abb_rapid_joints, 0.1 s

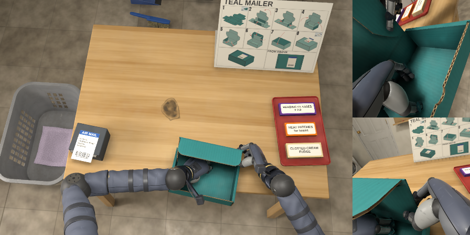R joints 7 45 -16 122 49 -48 62, 500 -159 861, 13 76 -64, 98 -18 0, 1, tips 15 29 123, 23 45 124, 6 46 123, -10 41 57, -21 41 52. L joints 59 25 -88 109 34 -61 46, 444 -47 757, 0 0 -100, -70 71 0, 56, tips 15 -12 125, 24 -82 125, 6 -83 125, -10 -40 66, -22 -39 60. Torso joints 627. Base. Camera 95 11 2124, 39 3 -92, 5 -100 -1
T_ROB_R: MoveAbsJ [6.7,45.3,-16.2,121.8,49.2,-48.2,62.4], vmax, fine, tool0;
T_ROB_R: g_MoveTo 0.7;
T_ROB_R: Set_thumb [15.2,29.4,122.9];
T_ROB_R: Set_index [22.9,44.6,123.7];
T_ROB_R: Set_middle [5.8,45.7,123.5];
T_ROB_R: Set_ring [-9.6,40.7,57.3];
T_ROB_R: Set_little [-21.5,40.6,52.0];
T_ROB_L: MoveAbsJ [58.8,24.7,-88.0,108.9,34.1,-60.6,45.8], vmax, fine, tool0;
T_ROB_L: g_MoveTo 55.8;
T_ROB_L: Set_thumb [15.3,-11.7,124.6];
T_ROB_L: Set_index [23.7,-82.2,125.2];
T_ROB_L: Set_middle [6.3,-82.9,125.2];
T_ROB_L: Set_ring [-10.3,-39.8,65.8];
T_ROB_L: Set_little [-21.6,-38.9,59.7];
Set_torso [626.8];
Set_base [0.0,0.0,0.0];

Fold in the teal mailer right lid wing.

T_ROB_R: MoveAbsJ [7.3,45.2,-16.5,121.1,49.6,-48.3,62.1], vmax, fine, tool0;
T_ROB_R: g_MoveTo 0.0;
T_ROB_R: Set_thumb [19.2,65.5,105.8];
T_ROB_R: Set_index [14.9,25.2,112.3];
T_ROB_R: Set_middle [3.7,26.7,109.4];
T_ROB_R: Set_ring [-10.6,41.6,56.7];
T_ROB_R: Set_little [-21.4,41.5,51.1];
T_ROB_L: MoveAbsJ [56.9,25.1,-88.7,108.0,31.2,-58.6,46.6], vmax, fine, tool0;
T_ROB_L: g_MoveTo 40.9;
T_ROB_L: Set_thumb [18.4,-18.3,125.2];
T_ROB_L: Set_index [23.7,-82.4,125.2];
T_ROB_L: Set_middle [6.2,-81.6,125.5];
T_ROB_L: Set_ring [-10.4,-39.8,65.8];
T_ROB_L: Set_little [-21.3,-38.9,59.8];
Set_torso [625.6];
